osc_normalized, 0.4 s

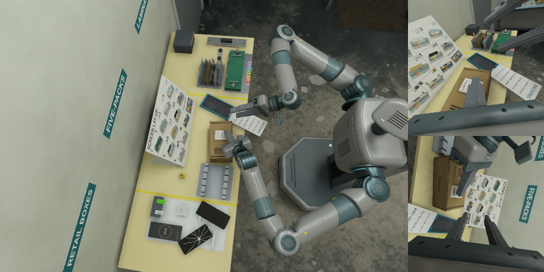R 642 -84 238, 88 4 -48, 48 2 88, 50. L 683 -20 132, 36 -71 -61, -90 -43 -3, 0. Base. Camera 673 433 1360, 9 -33 -94, -99 -7 -7

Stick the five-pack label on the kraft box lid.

[0.000, 0.000, 0.000, 0.000, 0.000, 0.000, 0.21, -0.111, 0.242, 0.282, -0.005, 0.016, 0.001, 0.22, 0.000, 0.000, 0.000]
